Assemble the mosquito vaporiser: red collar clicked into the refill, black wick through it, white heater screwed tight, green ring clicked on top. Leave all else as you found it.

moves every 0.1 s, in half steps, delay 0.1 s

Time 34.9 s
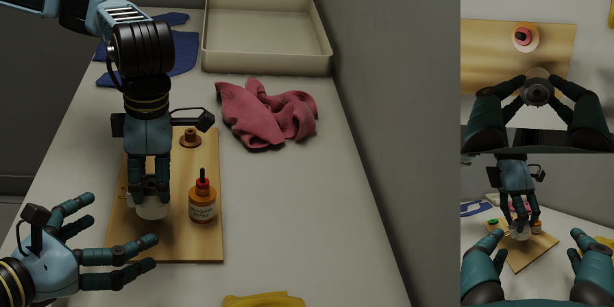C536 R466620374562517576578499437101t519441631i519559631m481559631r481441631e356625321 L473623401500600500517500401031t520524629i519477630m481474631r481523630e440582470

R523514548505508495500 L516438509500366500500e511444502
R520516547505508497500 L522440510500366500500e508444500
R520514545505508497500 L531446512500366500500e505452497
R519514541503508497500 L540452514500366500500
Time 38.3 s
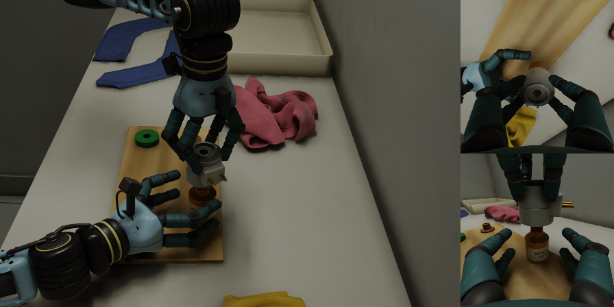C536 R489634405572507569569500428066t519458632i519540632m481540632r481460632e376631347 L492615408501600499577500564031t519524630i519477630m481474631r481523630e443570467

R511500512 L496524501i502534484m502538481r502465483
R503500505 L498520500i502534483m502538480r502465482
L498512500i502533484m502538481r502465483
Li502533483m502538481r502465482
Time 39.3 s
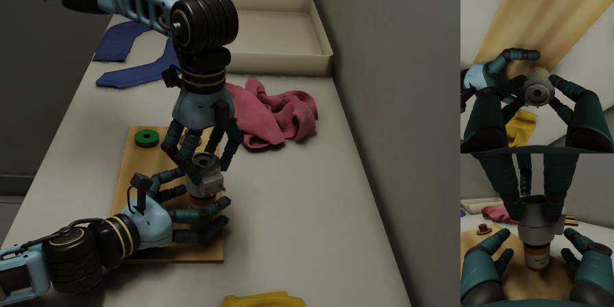C536 R491634407572507569569500428076t519454631i519546631m481546631r481454631e378631348 L492618408501600499577500564031t519524630i519477630m481474630r481523630e442571467

Rt500511500i500488500m500488500r500512500 Li502533484m502537481r502465482
Rt500511500i500488500m500488500r500512500 Li502533484m502537481r502465482
Rt500504499i500494499m500494499r500506499 Li502533484m502537481r502465482
R500502500t500517496i500474493m500474493r500526493 Li502533484m502537481r502465482
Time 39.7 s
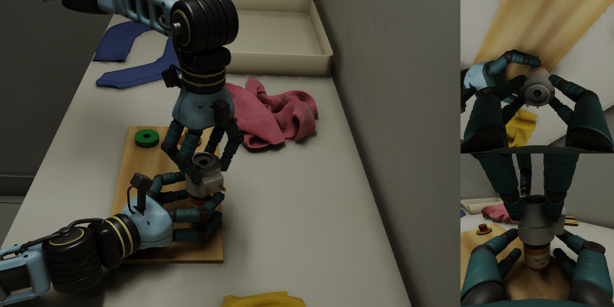C536 R491634407572507569569500428050t519466632i519533631m481533631r481467631e378631348 L492618408501600499577500564031t519524630i519477630m481474630r481523630e442571467

Rt500531488i500456479m500457479r500543479 Li502533484m502537481r502465482
R498500498t500539481i500446465m500450467r500551466 Li502533484m502537481r502465482
Rt500536484i500449469m500454472r500547471 Li502533484m502537481r502465482
R500500498t500533487i500452473m500457475r500544475 Li502533484m502537481r502465482
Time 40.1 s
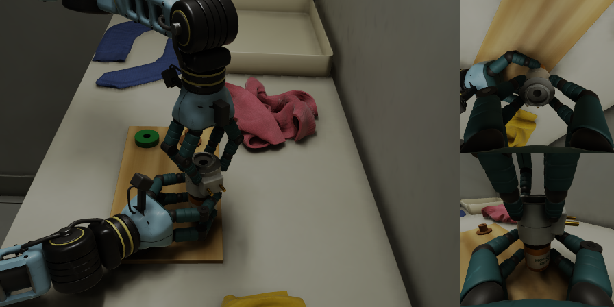C536 R491634407572507569569500428043t519470630i519530631m481525630r481474630e378631348 L492618408501600499577500564031t519524630i519477630m481474630r481523630e442571467

Rt500530488i500454475m500459477r500541477 Li502533484m502537481r502465482
Rt500529489i500455477m500461479r500540479 Li502533484m502537481r502465482
Rt500528490i500457479m500462481r500538481 Li502533484m502538481r502465482
Rt500509498i500476493 Li502533484m502538481r502465482
Rt500474501i500521500 Li502533484m502538481r502465482
Rt500475502i500519500 Li502533484m502537481r502465482
Rt500474500i500523499 Li502533484m502537481r502465482
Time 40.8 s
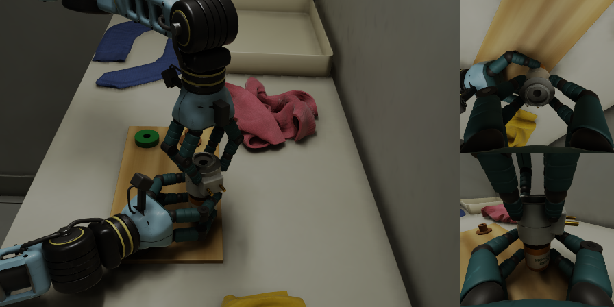C536 R491634407572508569569500428061t519458632i519535632m481525630r481474630e378631348 L492618408501600499577500564031t519524630i519477630m481474630r481524630e442572467

Rt500483499i500514500 Li502533484m502537481r502465482
Ri500507501 Li502533484m502537481r502465482
Rt500496500i500504501 L498506500i502533484m502537481r502465482
Rt500501501i500505501 Li502533484m502537481r502465482
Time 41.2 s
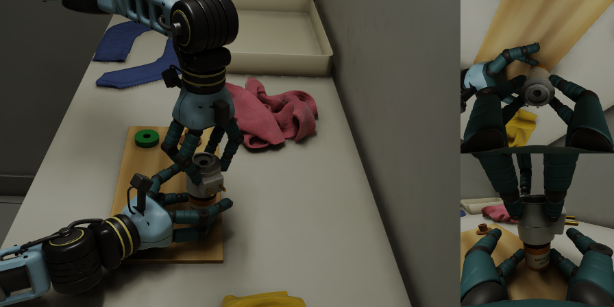C536 R491634407572507569569500428103t519436631i519554632m481525630r481474630e378631348 L492618408501600499577500564031t519524630i519477630m481474630r481524630e442572467

Li502533484m502537481r502465482
Li502533484m502537481r502465482
Li503533484m502538481r502465482
Li503533484m502538481r502465482
Li503533484m502538481r503465482
Li503533484m502538481r503465482
L498506500500508500500i503533484m503538481r503465482
L498508500500546500500i503533484m503538481r503465482
L498508500500590500500i503533484m503538481r503465482
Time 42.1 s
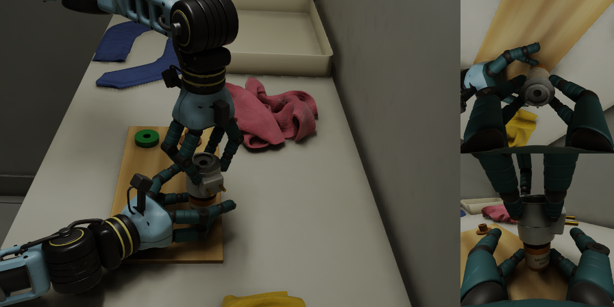C536 R491634407572507569569500428105t519437632i519558632m481525630r481474630e378631348 L492618408501600498579500561031t519524630i519477630m481474630r481524630e442571467

L498508500502622500500i503533484m503538481r503465482
L498510500502632500500i503533484m503538481r503465482
L498510500502636500500i503533484m503538481r503465482
L498510500500636500500t499478493i503533484m503538481r503465482
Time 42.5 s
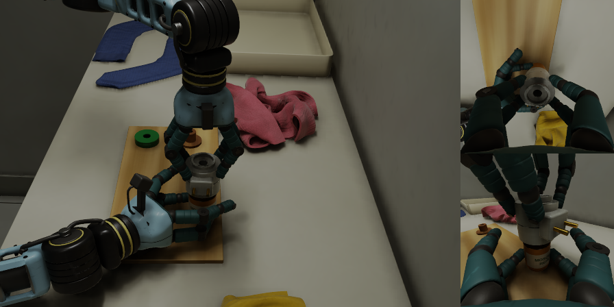C536 R491634407572507569569500428105t519437632i519558632m481525630r481474630e378631348 L492619408500600498600500495031t519524630i519477630m481474630r481524630e443570467

L498510500500636502500i503533484m503538481r503465482
L498510500500636500500i503533484m503537481r503465482
L498510500502636500500t498478492i503533484m503537481r503465482
L498510500500636500500i503533484m503537481r503465482
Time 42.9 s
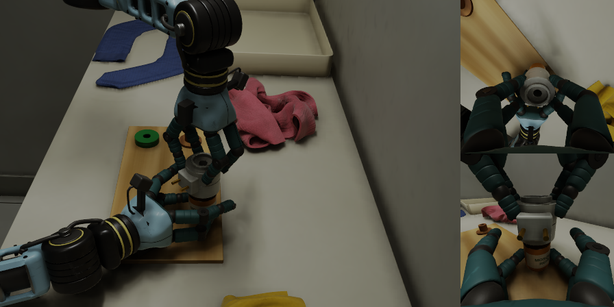C536 R491634407572507569569500428105t519437632i519558632m481525630r481474630e378631348 L492619408499600499563500422031t519524630i519477630m481474630r481524630e443569466

L498510500500636500500i503533484m503537481r503465482
L498510500500636500500i503533484m503537481r503465482
L496510501500638500500i503533484m503537481r503465482
L496510501502636500500i503533484m503537481r503465482
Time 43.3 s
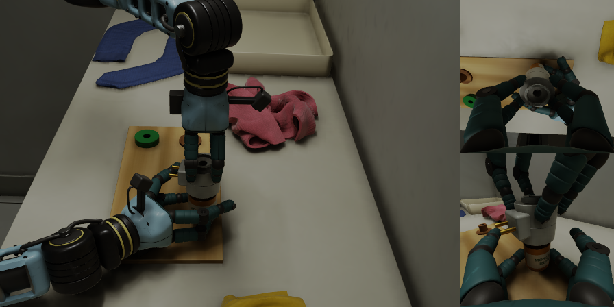C536 R491634407572507569569500428105t519437632i519558632m481525630r481474630e378631348 L492619408499600500485500401031t519525630i519477630m481474630r481524630e443567466

L496510501502636502500i503533484m503538481r503465482
L498510500500636502500i503533484m503538481r503465482
L498510500500636502500i503533484m503538480r503465482
L498510502500636500500i503533484m503538480r503465482
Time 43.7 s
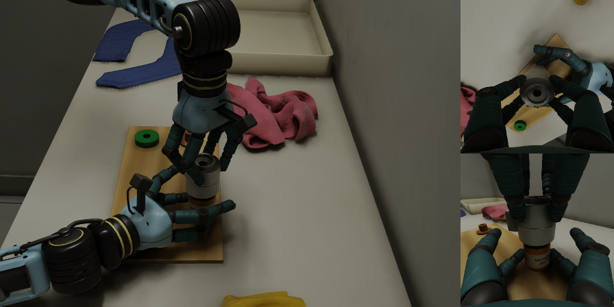C536 R491634407572507569569500428105t519437632i519558632m481525630r481474630e378631348 L492619408500600501417500445031t519524630i519477630m481474630r481523630e443566466

L497510503500636500500i503533484m503538480r503465482
L497510503500636500500i503533484m503538480r503465482
L498510502502636502500i503533484m503538480r503465482
L498510502502630502500i503533484m503538480r503465482
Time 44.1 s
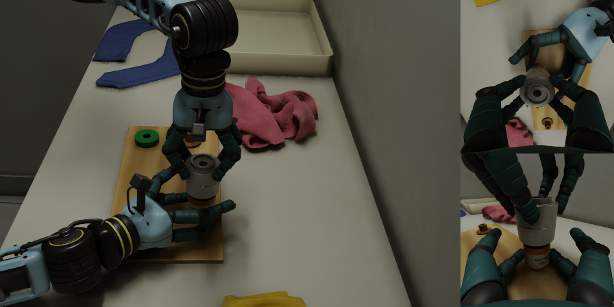C536 R491634407572507569569500428105t519437632i519558632m481525630r481474630e378631348 L492619408501600501403501525031t519524630i519477630m481474630r481523630e443566467

L498510502502590502500i503533484m503538480r503465482
L498508502500546500500i503533484m503538480r503465482
Li503533484m503538480r503465482
Li503533484m503538480r503465482
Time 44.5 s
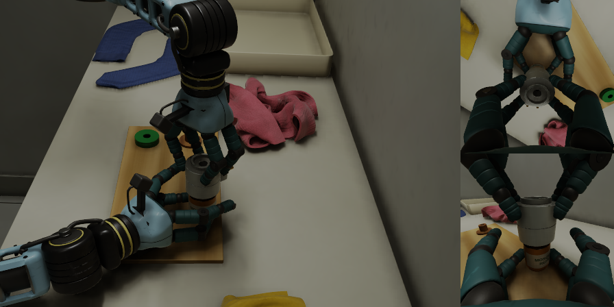C536 R491634407572507569569500428105t519437632i519558632m481525630r481474630e378631348 L492619408501600500427501568031t519524630i519477630m481474630r481523630e443565467

Li503533484m503538480r503465482
Lt499483495i503526490m502530487r503473488
Lt500494498i501509497m501511497r501490497
L498504502t500501500i500499500m500499500r500501500
L498494502500494502500t500503500i500497500m500497500r500503500
L498482500498482502500t500505500i500496500m500496500r500505500
L498480500498444502500t499509501i500491501m500493501r500510501
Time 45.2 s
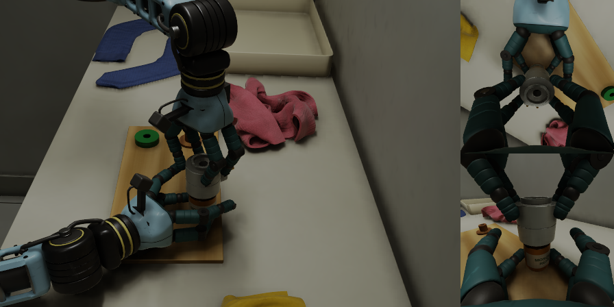C536 R491634407572507569569500428105t519437632i519558632m481525630r481474630e378631348 L492619408501600500426500567037t519527630i519474630m481471630r481526630e443565467

L498486500498404500500i500490501m500493501
L498494500500378500500t499504501i500494501m500497501r500505501
L498498500500368500500r500502500e500508498
L498498500500366500500m500501500
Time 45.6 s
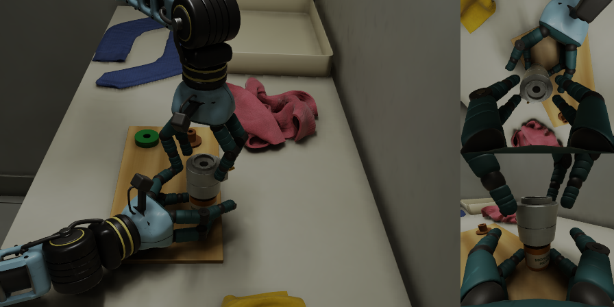C536 R491634407572507569569500428105t519437632i519558632m481525630r481474630e378631348 L492617408500600500403500526053t518535631i519465631m481465631r481534631e443565467

L498500500500366500500
L498500500500368500500
L498500500500368500500
L498498500500366498500
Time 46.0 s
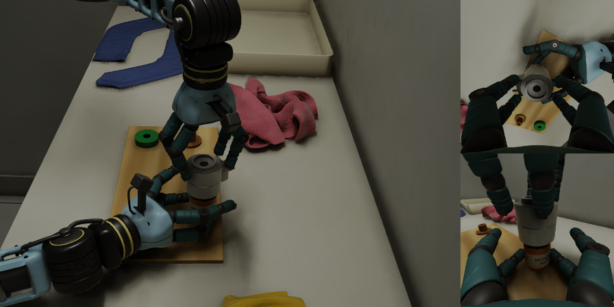C536 R491634407572507569569500428105t519437632i519558632m481525630r481474630e378631348 L492617408500600500421499438054t518535631i519465631m481465631r481535631e443566467

L498498500500366498500
L498500500500366500500
L498500500500366500500
R498500500 L498500498500366500500
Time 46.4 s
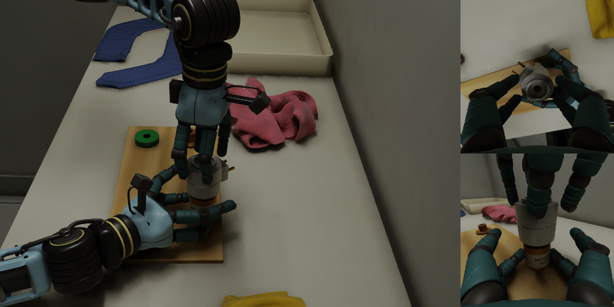C536 R491634407572507569569500428105t519437632i519558632m481525630r481474630e378631348 L492616408500600500493500400054t518535631i519465631m481465631r481535631e443566467

L498500498500368500500e499514494
L498500500500368500500
L498498500500366500500
L496498501502366500500
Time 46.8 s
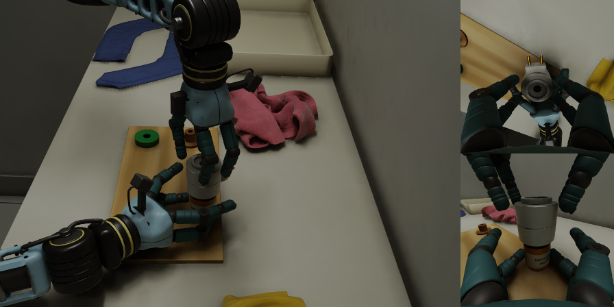C536 R491634407572507569569500428105t519437632i519558632m481525630r481474630e378631348 L492616408500600500560500420054t518535631i519465631m481465631r481535631e443568467

L496498501502366500500
L498500500500366500500
L498500500500366500500
L498500500500368500500
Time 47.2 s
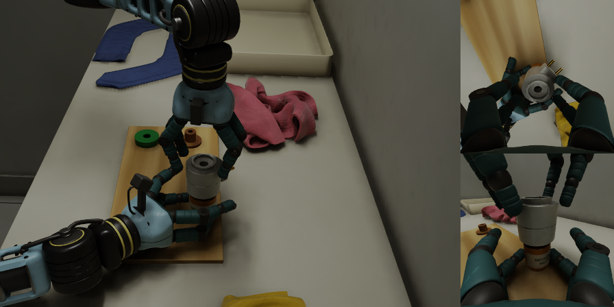C536 R491634407572507569569500428105t519437632i519558632m481525630r481474630e378631348 L492616408500600500600500491054t518535631i519465631m481465631r481535631e443569466

L498500500500368500500
L498498500500366500500
L498498498500366500500
L498498498500366500500
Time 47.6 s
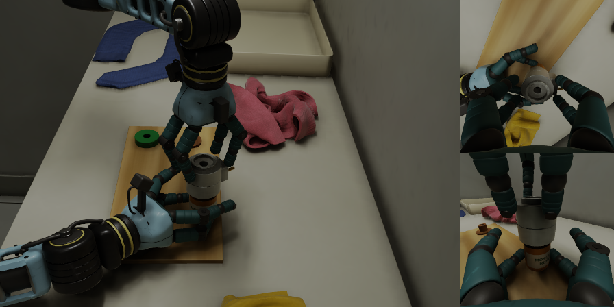C536 R491634407572507569569500428105t519437632i519558632m481525630r481474630e378631348 L492616408500600500567500574054t518535631i519465631m481465631r481535631e443570466

L498500500500368500500
L498500500500366500500
L498500500500374500500
L498498500500412500500
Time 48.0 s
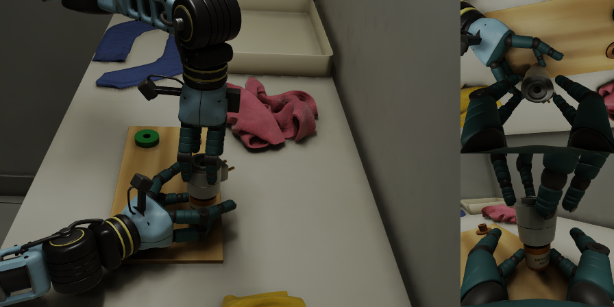C536 R491634407572507569569500428105t519437632i519558632m481525630r481474630e378631348 L492616408499600500501500600054t518535631i519465631m481465631r481535631e443571466

hold
hold
L498500500500498498500
hold
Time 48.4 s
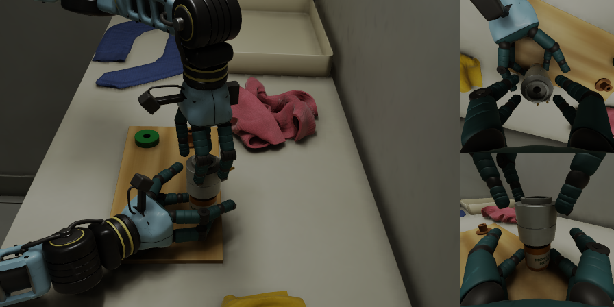C536 R491634407572507569569500428105t519437632i519558632m481525630r481474630e378631348 L492616408499600500463500593054t518535631i519465631m481465631r481535631e442572466

hold
L498508500t500494500i500506500m500506500r500494500
L498516500t500488500i500512500m500512500r500488500
L498516500t500488500i500512500m500512500r500488500
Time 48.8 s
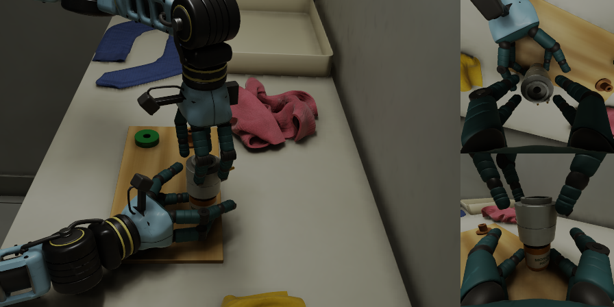C536 R491634407572507569569500428105t519437632i519558632m481525630r481474630e378631348 L492617408500600500463500593048t518532631i519468631m481468631r481532631e442572466

Lt500497499i500505499m500505499r500495499
Lt500492497i500515495m500516495r500483495
L498504500500508500500t500483493i500530487m500530487r500469487
L498502500500546502500t500477490i500537482m500537481r500461481
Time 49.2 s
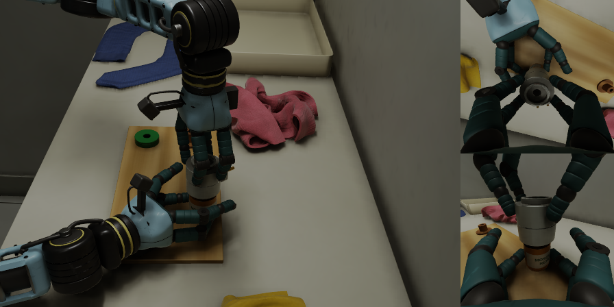C536 R491634407572507569569500428105t519437632i519558632m481525630r481474630e378631348 L492619408500600500463500593033t518524630i519475631m481475631r481527631e442573466

L498502500500590502500t500479491
L498502500500622500500t500480492m500536482
L498502500500632500500
L498502500500636500500
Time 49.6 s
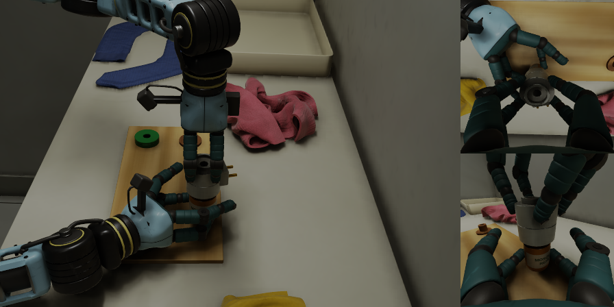C536 R491634407572507569569500428105t519437632i519558632m481525630r481474630e378631348 L492619408500600500516500599030t519522629i519476630m481476630r481526630e442572466

L498502500500636502500
L498502500500636502500
L498502500500636502500
L498502498500636500500
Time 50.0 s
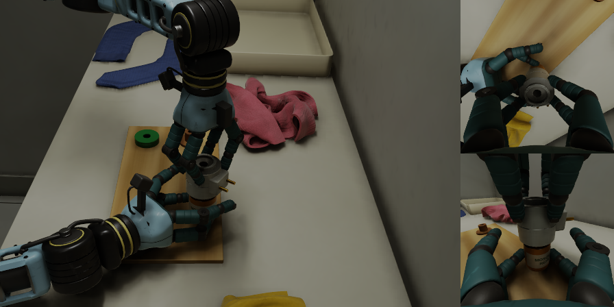C536 R491634407572507569569500428105t519437632i519558632m481525630r481474630e378631348 L492619408500600500584500554030t519522629i519476630m481476630r481526630e443570467

L498502498502634500500
L496502501502634500500
L496502501502636500500
L498502500500636502500
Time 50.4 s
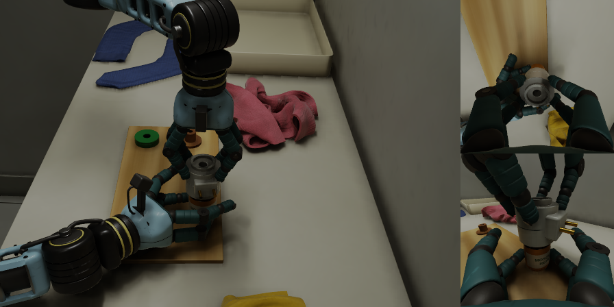C536 R491634407572507569569500428105t519437632i519558632m481525630r481474630e378631348 L492619408500600500599500485030t519522629i519476630m481476630r481526630e443569467

L498502500500636502500
L498502500500636500500
L496502501500636500500
L496502501502634500500
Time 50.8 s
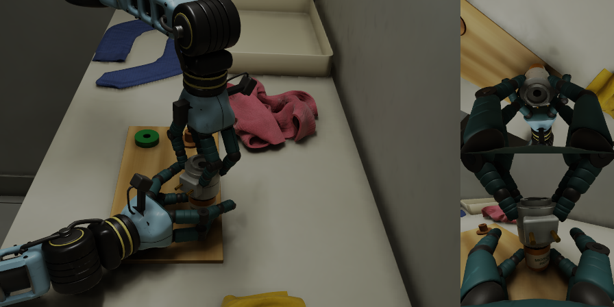C536 R491634407572507569569500428105t519437632i519558632m481525630r481474630e378631348 L492619408500600499545499411030t519522629i519476630m481476630r481526630e443568467

L498502500502634500500
L498502500500636500500
L498502500500636500500
L498502502500636500500
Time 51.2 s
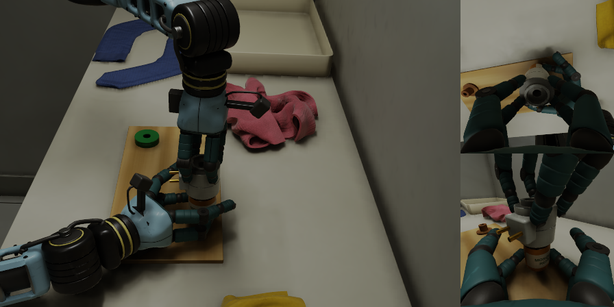C536 R491634407572507569569500428105t519437632i519558632m481525630r481474630e378631348 L492619408500600500465500406030t519522629i519476630m481476630r481526630e443567467

L498502502500636500500
L498502500500636500500
L498502500500634500500
L498502500500634500500
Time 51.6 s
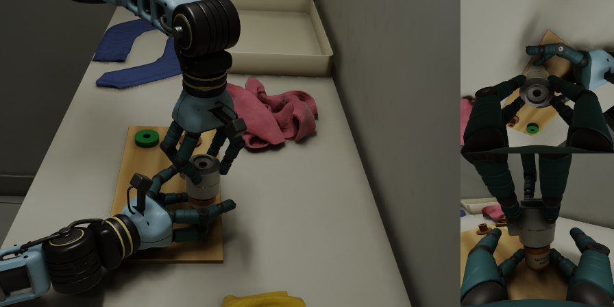C536 R491634407572507569569500428105t519437632i519558632m481525630r481474630e378631348 L492619408500600500407500463030t519522629i519476630m481476630r481526630e443566467

L498502500500636500500
L498502500500636500500
L498502500500628500500
L498502502500588500500
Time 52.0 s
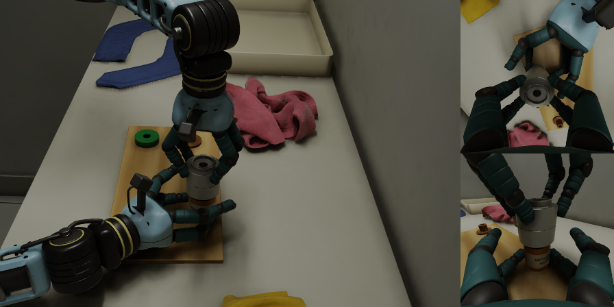C536 R491634407572507569569500428105t519437632i519558632m481525630r481474630e378631348 L492619408500600500410500544030t519522629i519476630m481476630r481526630e443565467

L498502502500546500500
hold
hold
hold
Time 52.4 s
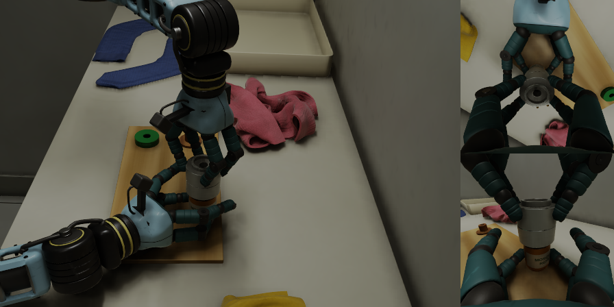C536 R491634407572507569569500428105t519437632i519558632m481525630r481474630e378631348 L492619408500600500427500568030t519522629i519476630m481476630r481526630e443565467

L498500500t500485495i501527489m501528488r501470488
L498498500498498500500t500495498i500510497m500510497r500489497
L498490500498492500500t500501500i500499500m500499500r500501500
L498484500500480500500t500503500i500497500m500497500r500503500
L498482500500440500500t500504500i500496500m500496500r500505500
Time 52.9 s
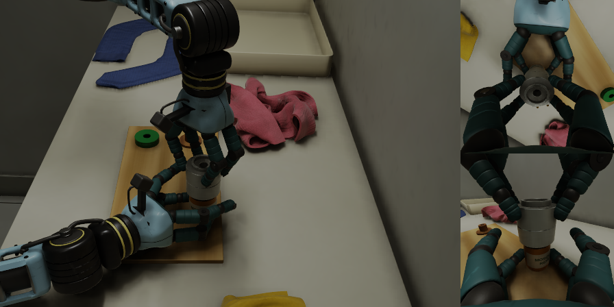C536 R491634407572507569569500428105t519437632i519558632m481525630r481474630e378631348 L492619408500600500424500565035t519524629i519473630m481473631r481529631e443565467

L498486500500400500500t500509501i500492500m500492500r500508500e501502496
L498494500500370500500t500508501i500492500m500493500r500506500e499512496
L498500500500360500500t500506501m500495500r500503500
L498500500500356500500i500498501
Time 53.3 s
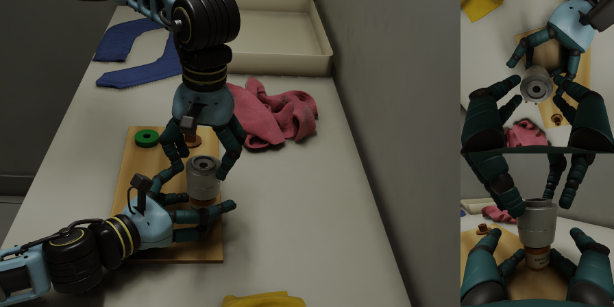C536 R491634407572507569569500428105t519437632i519558632m481525630r481474630e378631348 L492617408500600500400500501051t519533630i519465630m481466631r481535631e443566467

L498500500500356500500t500501501
L498498500500356498500
L498500500500358498500
L498500500500358498500
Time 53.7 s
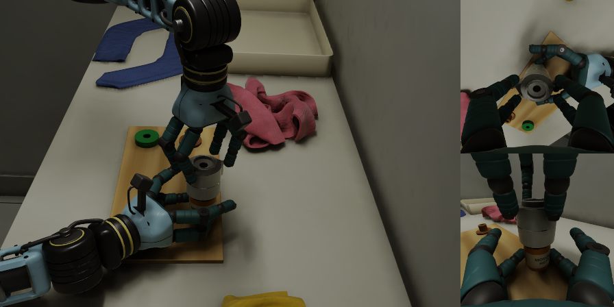C536 R491634407572507569569500428105t519437632i519558632m481525630r481474630e378631348 L492617408500600500436500423053t519534631i519465631m481465631r481535631e443567467

L498500500500356500500
L498498500500356500500
L498500500500356500500
L498500500500358500500
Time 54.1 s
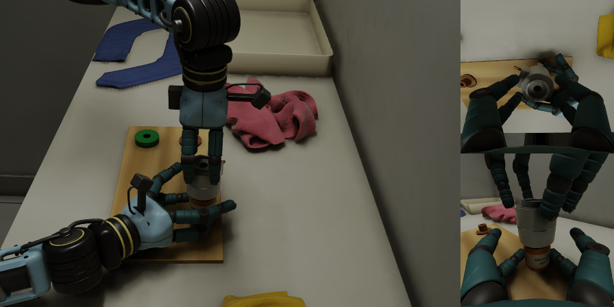C536 R491634407572507569569500428105t519437632i519558632m481525630r481474630e378631348 L492617408500600500509500400053t519534631i519465631m481465631r481535631e443567467

L498500500500358500500
L498498500500356500500
L498498498502364500500
L498498498502406500500
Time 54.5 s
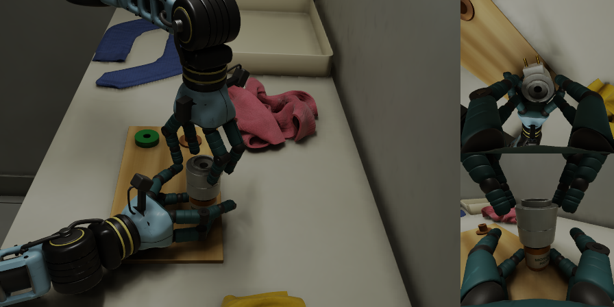C536 R491634407572507569569500428105t519437632i519558632m481525630r481474630e378631348 L492617408500600500588500453053t519534631i519465631m481465631r481535631e443568467

L498500500500454500500
L498500500500486500500
hold
hold
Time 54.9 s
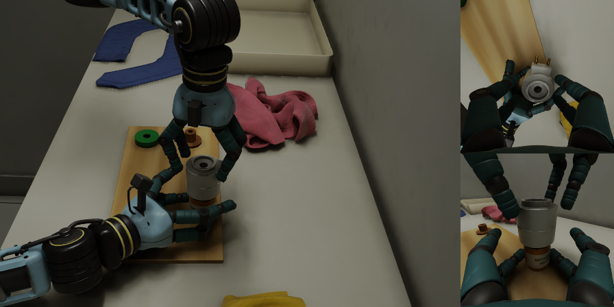C536 R491634407572507569569500428105t519437632i519558632m481525630r481474630e378631348 L492617408500600500596500472053t519534631i519465631m481465631r481535631e443568466

L498508500t500494500i500506500m500506501r500494501
L498516500t500488500i500512500m500512501r500488501
L498516500t500488500i500512500m500512500r500488500
Lt500498499i500503499m500503499r500497499
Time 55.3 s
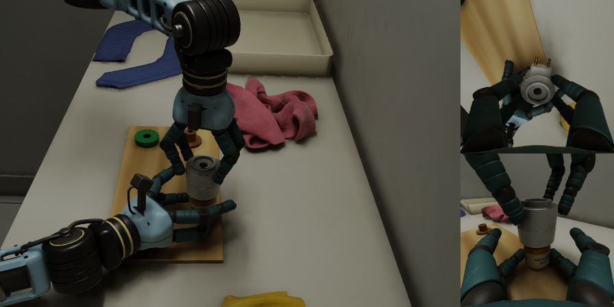C536 R491634407572507569569500428105t519437632i519558632m481525630r481474630e378631348 L492619408500600500596500472036t519527632i519474632m481472632r481526631e443569466

Lt500490496i500514495m500516495r500486495
L496504501500508500500t499480492i500528487m500531487r500472488
L498502500500544500500t499475490i500534483m500537482r500465483
L498502500500588500500i500532485m500536483r500467485
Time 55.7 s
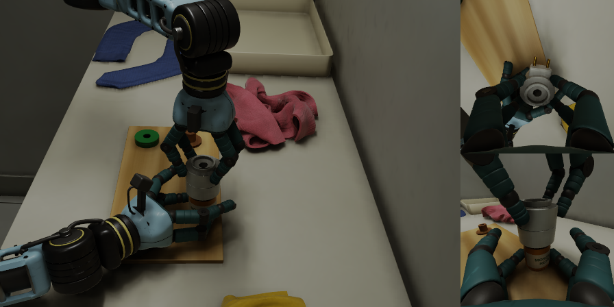C536 R491634407572507569569500428105t519437632i519558632m481525630r481474630e378631348 L492619408500600500595500468033t519525630i519477630m481474630r481524630e443569467

L498502500500616500500
L496502501500628500500t499477491
L496502501500630500500
L498502500500630500500
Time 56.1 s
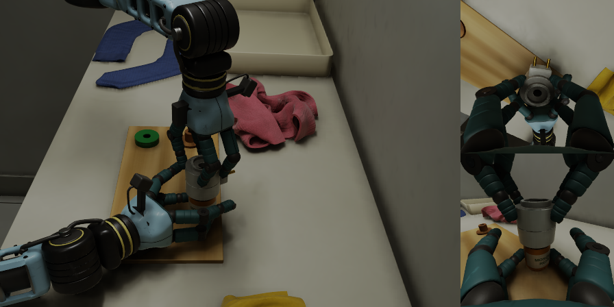C536 R491634407572507569569500428105t519437632i519558632m481525630r481474630e378631348 L492620408500600500544500410032t519525630i519477630m481474630r481524630e443568467

L498502500500630500500
L498502500500630502500
L498502500500630502500
L498502500500630500500
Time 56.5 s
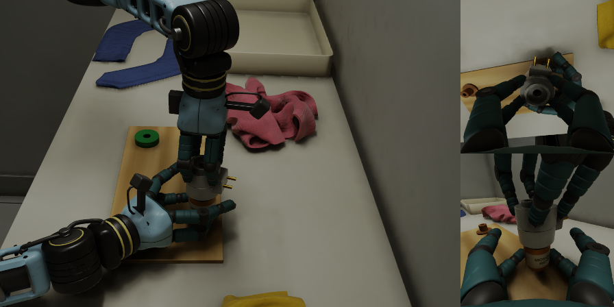C536 R491634407572507569569500428105t519437632i519558632m481525630r481474630e378631348 L492620408500600500466500406032t519525630i519477630m481474630r481524630e443567467

L496502501500630500500
L496502501500630500500
L498502500500630502500
L498502500500630502500
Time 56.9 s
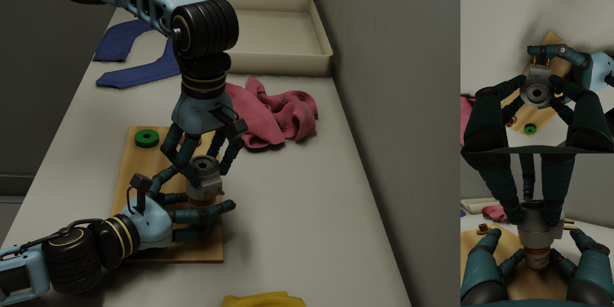C536 R491634407572507569569500428105t519437632i519558632m481525630r481474630e378631348 L492620408500600500409500459032t519525630i519477630m481474630r481524630e443566467

L498500502500630502500
L498500502500630500500
L498502502500630500500
L498502500500622500500
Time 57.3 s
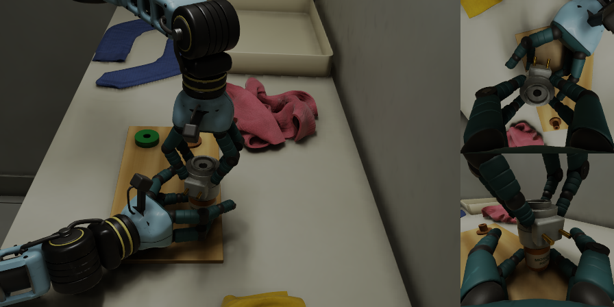C536 R491634407572507569569500428105t519437632i519558632m481525630r481474630e378631348 L492620408500600500407500538032t519525630i519477630m481474630r481524630e443566467

L498500500500586502500
hold
hold
L498500500500502500500t499483495i500524491m500529489r500475491
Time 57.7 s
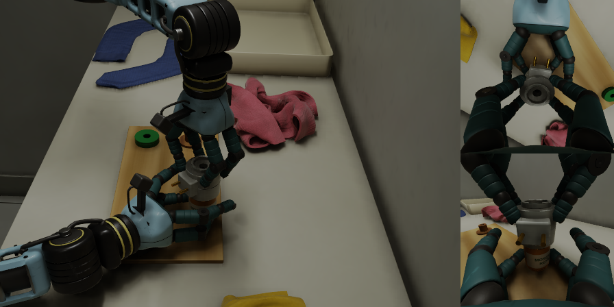C536 R491634407572507569569500428105t519437632i519558632m481525630r481474630e378631348 L492620408500600500428500569032t519525630i519477630m481474630r481524630e443566467

Lt499485495i500521492m500525490r500478492
Lt500489497i500516495m500520494r500483495
Lt500496499i500506498m500507498r500494498
L498496500500498500500t500501500i500499500m500499500r500501500
L498490500500494500500t500503500i500497500m500497500r500503500
L498484500500482500500t500504500i500496500m500496500r500504500
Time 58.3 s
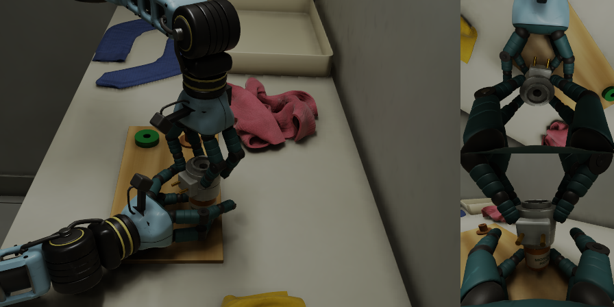C536 R491634407572507569569500428105t519437632i519558632m481525630r481474630e378631348 L492620408500600500427500568037t519527630i519474630m481471631r481526630e443565467

L498484500500444500500t499507500i500492500m500494500r500508500
L498490500500404500500t499506501i500492501r500507501
L498496500500378500500i500495501
L498498500500370500500
